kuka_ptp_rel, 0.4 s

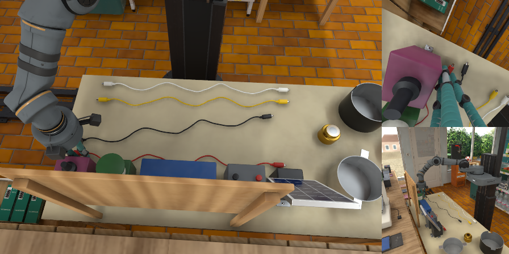R joints 10 11 75 61 -16 50 -18, 663 -206 30, 1 -4 -100, -24 -97 4, 19. Torso joints 869. Base. Camera 866 170 776, -43 -9 -90, -20 98 0

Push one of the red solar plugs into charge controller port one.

PTP_REL {A1 -3.46, A2 -1.51, A3 -13.06, A4 20.08, A5 2.65, A6 -8.79, A7 -14.23}
GRIP(0.0)
